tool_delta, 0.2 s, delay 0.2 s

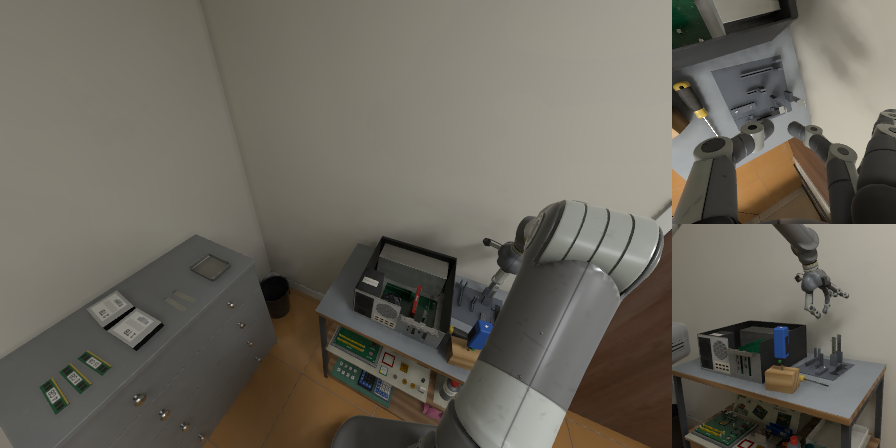R 615 648 553, 23 93 30, 70 -37 61, 17, tips 0 -26 175, 30 122 160, 0 15 176, -30 123 158. Base. Camera 1701, 0 61 80, 100 0 0

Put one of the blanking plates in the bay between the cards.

R482511553505499475505t500502501i500503498m500506502r500502498 B500500500
